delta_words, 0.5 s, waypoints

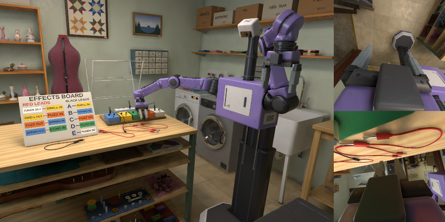R -156 480 1582, 27 67 -69, 93 0 36, 30. L 395 109 775, 0 100 0, -51 0 86, 94. Base. Camera 1413, 1 26 97, 100 -3 0

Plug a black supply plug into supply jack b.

R left 1 down 1 near 1 tipaway 0 L left 2 down 1 near 1 tipaway 0 B623500500
